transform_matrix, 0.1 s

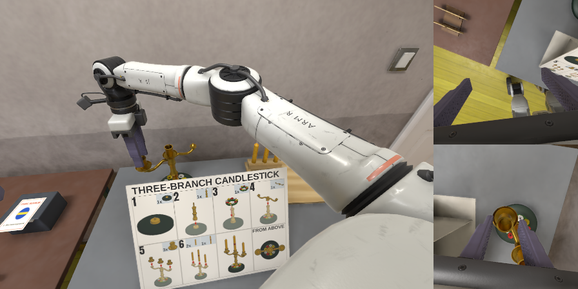R 626 -129 222, 0 0 -100, 85 -53 0, 46. L 470 170 384, 0 0 -100, 0 -100 0, 128. Base. Head -38 37. Camera 139 -53 596, 63 -49 -60, -61 -79 0
right matrix: 0.527 0.850 -0.003 0.626 0.850 -0.527 -0.001 -0.129 -0.002 -0.002 -1.000 0.222; gripper: 0.046
left matrix: 1.000 0.000 0.001 0.470 0.000 -1.000 0.000 0.170 0.001 0.000 -1.000 0.384; gripper: 0.128
base: 0.000 0.000 0.000
head: -0.661 0.645

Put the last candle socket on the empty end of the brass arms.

right matrix: 0.395 0.918 -0.003 0.617 0.918 -0.395 -0.001 -0.142 -0.002 -0.002 -1.000 0.260
head: -0.658 0.644
